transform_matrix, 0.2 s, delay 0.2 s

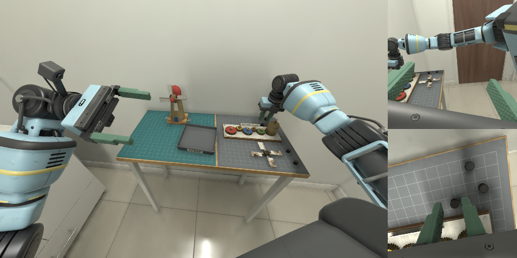R 636 -552 46, 15 -6 -99, -40 -92 -1, 28. L 473 27 297, -40 -91 -7, -86 40 -31, 110. Head -17 41. Camera 213 -25 462, 72 -22 -66, -29 -96 0
right matrix: 0.907 -0.396 0.146 0.636 -0.392 -0.918 -0.057 -0.552 0.157 -0.006 -0.988 0.046; gripper: 0.028
left matrix: -0.316 -0.861 -0.400 0.473 0.065 0.401 -0.914 0.027 0.947 -0.314 -0.070 0.297; gripper: 0.110
head: -0.299 0.721

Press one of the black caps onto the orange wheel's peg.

right matrix: 0.905 -0.398 0.149 0.636 -0.394 -0.917 -0.060 -0.553 0.161 -0.004 -0.987 0.040
left matrix: -0.315 -0.860 -0.400 0.473 0.066 0.401 -0.914 0.027 0.947 -0.315 -0.070 0.297
head: -0.301 0.721
